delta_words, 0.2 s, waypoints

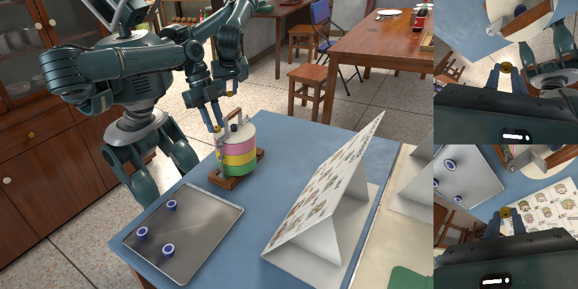R -47 402 667, 23 92 -30, 81 -1 59, 24. L 1 387 862, -7 93 36, -99 -1 -16, 24. Base. Camera 667, -6 57 82, 99 11 0

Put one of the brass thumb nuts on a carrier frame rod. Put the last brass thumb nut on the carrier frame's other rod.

R right 1 up 1 away 42 tipaway 0 close 9 L right 15 near 1 ccw 22 close 9
